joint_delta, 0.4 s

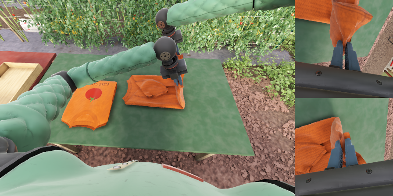R joints 103 18 -120 93 91 -88 -114, 807 -69 240, 3 -44 -90, 8 -90 44, 8. L joints 53 28 -64 124 66 -86 89, 578 -86 241, 3 -44 -90, 8 -90 44, 7. Torso joints 794. Base. Head 8 56. Camera 137 11 740, 55 8 -83, 14 -99 0

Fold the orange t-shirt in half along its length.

R482410497445508457533498 L448599542541528573431499 B500500500
